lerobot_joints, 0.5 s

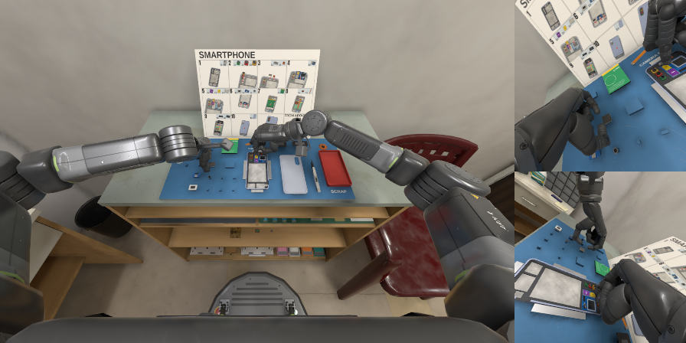R joints 68 33 -72 86 100 -43 -38, 524 -2 35, 9 33 -94, 25 91 34, 0, tips 21 45 80, 17 48 124, 6 44 75, -10 40 66, -23 39 60. L joints 79 47 -88 117 41 -78 80, 486 164 24, 2 0 -100, -100 -8 -2, 11, tips 17 -29 106, 18 -65 107, 6 -44 74, -10 -40 66, -22 -39 59. Torso joints 291. Base. Head 0 50. Camera 90 0 494, 61 0 -79, 0 -100 0
{"right_j1.pos": 67.5, "right_j2.pos": 32.6, "right_j3.pos": -71.6, "right_j4.pos": 86.4, "right_j5.pos": 100.0, "right_j6.pos": -42.9, "right_j7.pos": -38.0, "right_grip.pos": 0, "right_thumb_x.pos": 20.6, "right_thumb_y.pos": 44.6, "right_thumb_z.pos": 80.1, "right_index_x.pos": 17.2, "right_index_y.pos": 48.1, "right_index_z.pos": 124.3, "right_middle_x.pos": 5.8, "right_middle_y.pos": 43.8, "right_middle_z.pos": 74.6, "right_ring_x.pos": -10.2, "right_ring_y.pos": 40.3, "right_ring_z.pos": 65.8, "right_little_x.pos": -22.5, "right_little_y.pos": 38.8, "right_little_z.pos": 60.0, "left_j1.pos": 79.3, "left_j2.pos": 46.8, "left_j3.pos": -88.3, "left_j4.pos": 117.0, "left_j5.pos": 40.9, "left_j6.pos": -78.3, "left_j7.pos": 79.8, "left_grip.pos": 11, "left_thumb_x.pos": 17.2, "left_thumb_y.pos": -28.7, "left_thumb_z.pos": 106.3, "left_index_x.pos": 17.7, "left_index_y.pos": -65.1, "left_index_z.pos": 107.5, "left_middle_x.pos": 6.3, "left_middle_y.pos": -43.7, "left_middle_z.pos": 74.0, "left_ring_x.pos": -10.1, "left_ring_y.pos": -39.8, "left_ring_z.pos": 66.1, "left_little_x.pos": -21.7, "left_little_y.pos": -39.2, "left_little_z.pos": 59.3, "t1.pos": 291.5, "forward.pos": 0.0, "left.pos": 0.0, "turn_left.pos": 0.0, "pan.pos": -0.1, "tilt.pos": 50.1}

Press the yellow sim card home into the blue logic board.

{"right_j1.pos": 65.9, "right_j2.pos": 31.9, "right_j3.pos": -71.4, "right_j4.pos": 84.7, "right_j5.pos": 100.2, "right_j6.pos": -42.4, "right_j7.pos": -40.3, "right_grip.pos": 0, "right_thumb_x.pos": 20.5, "right_thumb_y.pos": 44.7, "right_thumb_z.pos": 80.1, "right_index_x.pos": 17.5, "right_index_y.pos": 48.6, "right_index_z.pos": 125.0, "right_middle_x.pos": 5.8, "right_middle_y.pos": 43.1, "right_middle_z.pos": 75.0, "right_ring_x.pos": -10.2, "right_ring_y.pos": 40.4, "right_ring_z.pos": 65.7, "right_little_x.pos": -22.4, "right_little_y.pos": 38.3, "right_little_z.pos": 60.1, "left_j1.pos": 78.1, "left_j2.pos": 44.8, "left_j3.pos": -88.7, "left_j4.pos": 115.5, "left_j5.pos": 39.4, "left_j6.pos": -78.5, "left_j7.pos": 81.1, "left_grip.pos": 11, "left_thumb_x.pos": 18.0, "left_thumb_y.pos": -28.9, "left_thumb_z.pos": 106.3, "left_index_x.pos": 17.7, "left_index_y.pos": -65.1, "left_index_z.pos": 107.4, "left_middle_x.pos": 6.3, "left_middle_y.pos": -43.7, "left_middle_z.pos": 74.1, "left_ring_x.pos": -10.2, "left_ring_y.pos": -39.9, "left_ring_z.pos": 66.2, "left_little_x.pos": -21.4, "left_little_y.pos": -39.1, "left_little_z.pos": 59.4, "t1.pos": 291.5, "forward.pos": 0.0, "left.pos": -0.1, "turn_left.pos": 0.0, "pan.pos": -0.2, "tilt.pos": 50.0}
